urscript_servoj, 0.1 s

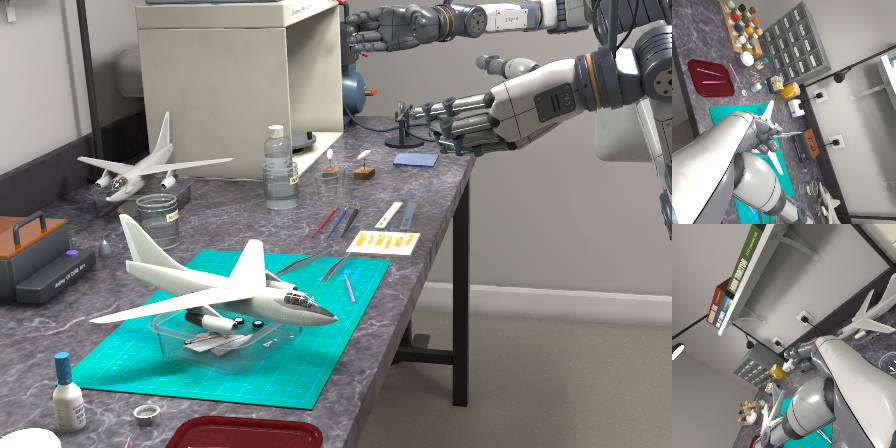R joints 57 70 -63 126 -103 2 -87, 435 -45 327, 1 100 2, 100 -1 0, 96, tips 15 -12 123, 21 106 124, 4 106 125, -13 107 122, -28 104 102. L joints -20 28 93 122 93 -87 78, 261 454 313, 83 -55 -3, -50 -78 38, 92, tips 15 12 123, 19 -106 124, 4 -84 123, -13 -91 122, -28 -98 105. Torso joints 530. Camera 130 1482 505, 24 -92 -32, -97 -24 -4
servoj([0.9894, 1.2251, -1.0928, 2.1941, -1.7992, 0.0287, -1.5244]) # right
rq_move(0) # right
set_thumb([0.015, -0.012, 0.123]) # right
set_index([0.021, 0.106, 0.124]) # right
set_middle([0.004, 0.106, 0.125]) # right
set_ring([-0.013, 0.107, 0.122]) # right
set_little([-0.028, 0.104, 0.102]) # right
servoj([-0.3552, 0.4968, 1.6259, 2.1328, 1.6247, -1.5168, 1.3621]) # left
rq_move(11) # left
set_thumb([0.015, 0.012, 0.123]) # left
set_index([0.019, -0.106, 0.124]) # left
set_middle([0.004, -0.084, 0.123]) # left
set_ring([-0.013, -0.091, 0.122]) # left
set_little([-0.028, -0.098, 0.105]) # left
set_torso([0.530])

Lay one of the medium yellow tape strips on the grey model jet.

rq_move(66) # left
set_index([0.016, -0.106, 0.124]) # left
set_middle([0.006, -0.043, 0.079]) # left
set_ring([-0.010, -0.040, 0.070]) # left
set_little([-0.021, -0.037, 0.073]) # left
